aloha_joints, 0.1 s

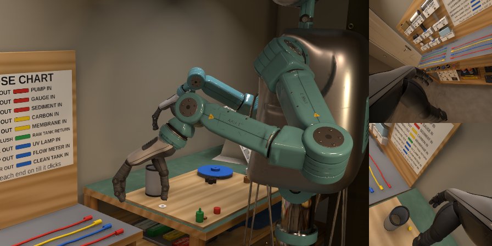R joints 37 21 -27 96 18 -85 27, 549 -201 260, -1 0 -100, 100 1 -1, 87, tips 15 -4 124, 23 98 125, 7 98 125. L joints -49 40 52 137 42 -73 34, 247 500 279, 0 1 -100, -87 -50 0, 77, tips 15 -1 124, 24 -93 126, 7 -93 126. Torso joints 488. Base. Camera -258 1374 658, 42 -89 -21, -90 -43 3
[-0.859, 0.705, 0.900, 2.393, 0.728, -1.279, 0.601, 0.80, 0.015, -0.001, 0.124, 0.024, -0.093, 0.126, 0.007, -0.093, 0.126, 0.640, 0.359, -0.468, 1.672, 0.311, -1.481, 0.463, 0.91, 0.015, -0.004, 0.124, 0.023, 0.098, 0.125, 0.007, 0.098, 0.125, 0.488, 0.000, 0.000, 0.000]

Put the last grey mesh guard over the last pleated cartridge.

[-0.860, 0.704, 0.901, 2.394, 0.729, -1.278, 0.601, 0.80, 0.015, -0.001, 0.124, 0.024, -0.094, 0.126, 0.007, -0.093, 0.126, 0.698, 0.267, -0.525, 1.550, 0.273, -1.422, 0.454, 0.91, 0.015, -0.004, 0.124, 0.023, 0.098, 0.125, 0.007, 0.097, 0.125, 0.488, 0.000, 0.000, 0.000]
